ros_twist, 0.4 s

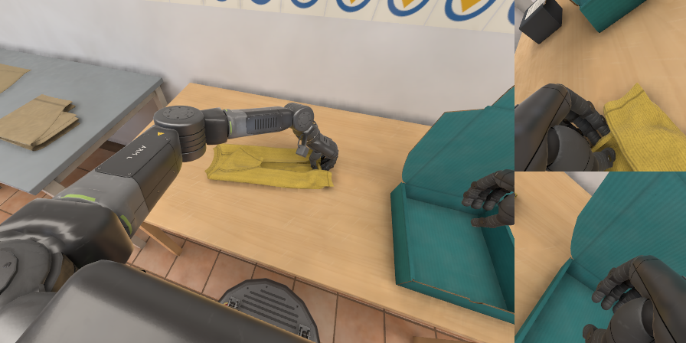R 377 -317 203, 0 0 -100, 100 0 0, 26, tips 15 26 124, 21 68 125, 4 67 126, -13 67 122, -28 70 109. L 550 -40 16, 1 0 -100, -19 98 0, 10, tips 15 -32 124, 21 -59 125, 4 -56 125, -13 -57 122, -28 -57 110. Base. Head 18 51. Camera 86 22 565, 56 20 -80, 32 -95 -2

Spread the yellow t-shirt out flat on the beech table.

right_twist: {linear: {x: 0.000, y: 0.000, z: 0.000}, angular: {x: 0.00, y: 0.00, z: 0.00}}
right_gripper: {position: 0.026}
right_thumb: {thumb_x: 0.000, thumb_y: 0.000, thumb_z: 0.000}
right_index: {index_x: 0.000, index_y: 0.000, index_z: 0.000}
right_middle: {middle_x: 0.000, middle_y: 0.000, middle_z: 0.000}
right_ring: {ring_x: 0.000, ring_y: 0.000, ring_z: 0.000}
right_little: {little_x: 0.000, little_y: 0.000, little_z: 0.000}
left_twist: {linear: {x: -0.002, y: 0.007, z: 0.000}, angular: {x: 0.00, y: 0.00, z: 0.00}}
left_gripper: {position: 0.000}
left_thumb: {thumb_x: 0.001, thumb_y: -0.013, thumb_z: 0.000}
left_index: {index_x: 0.000, index_y: 0.016, index_z: 0.001}
left_middle: {middle_x: 0.000, middle_y: 0.016, middle_z: 0.001}
left_ring: {ring_x: 0.000, ring_y: 0.019, ring_z: 0.001}
left_little: {little_x: 0.000, little_y: 0.015, little_z: 0.000}
cmd_vel: {linear: {x: 0.000, y: 0.000}, angular: {z: 0.000}}
head: {pan: 0.00, tilt: 0.00}
